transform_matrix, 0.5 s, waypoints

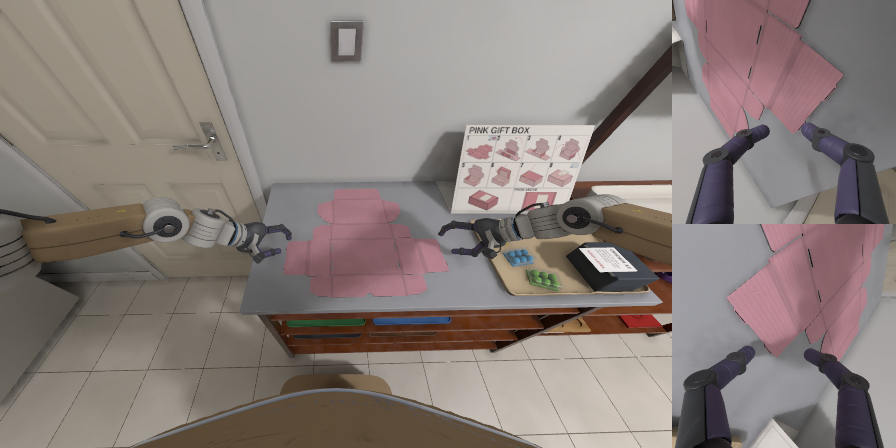R 506 -343 59, 35 54 -77, 42 64 64, 57, tips 0 -42 146, 0 31 147. L 494 160 60, 38 -52 -76, -45 61 -65, 36, tips 0 28 145, 0 -25 145. Base. Head 0 49. Camera 97 -1 605, 66 0 -75, 0 -100 0
right matrix: -0.834 0.424 0.352 0.506 0.551 0.638 0.537 -0.343 0.003 0.643 -0.766 0.059; gripper: 0.057; thumb: 0.000 -0.042 0.146; index: 0.000 0.031 0.147
left matrix: -0.805 -0.453 0.382 0.494 -0.593 0.615 -0.520 0.160 0.001 -0.645 -0.764 0.060; gripper: 0.036; thumb: 0.000 0.028 0.145; index: 0.000 -0.025 0.145
base: 0.000 0.000 0.000
head: 0.002 0.850

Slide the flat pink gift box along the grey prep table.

right matrix: -0.834 0.424 0.353 0.506 0.552 0.639 0.536 -0.341 0.002 0.642 -0.767 0.059; gripper: 0.025; thumb: 0.000 -0.026 0.145; index: 0.000 0.018 0.144
left matrix: -0.805 -0.454 0.382 0.494 -0.593 0.615 -0.519 0.160 0.001 -0.645 -0.764 0.061; gripper: 0.040; thumb: 0.000 0.028 0.146; index: 0.000 -0.028 0.146
